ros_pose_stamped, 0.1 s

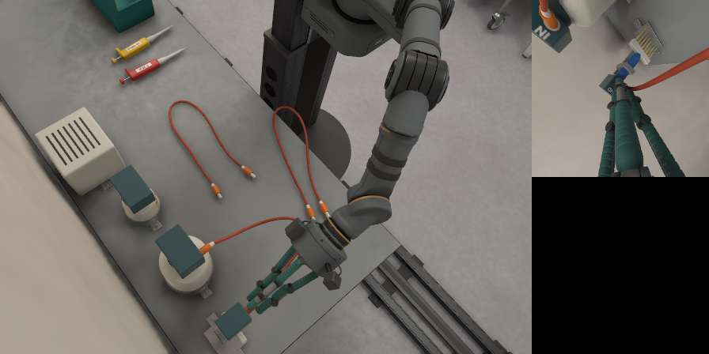R 454 -651 188, -2 -89 -46, 0 46 -89, 18. Base. Camera 533 -759 1064, -29 31 -91, 63 77 6
pose: {position: {x: 0.4544, y: -0.6513, z: 0.1884}, orientation: {x: -0.005, y: -0.854, z: 0.519, w: 0.006}}
gripper: {position: 0.0179}
base: {forward: 0.0000, left: 0.0000, turn_left: 0.000}

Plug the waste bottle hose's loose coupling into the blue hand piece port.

pose: {position: {x: 0.4547, y: -0.6487, z: 0.1875}, orientation: {x: -0.005, y: -0.855, z: 0.518, w: 0.007}}
gripper: {position: 0.0000}
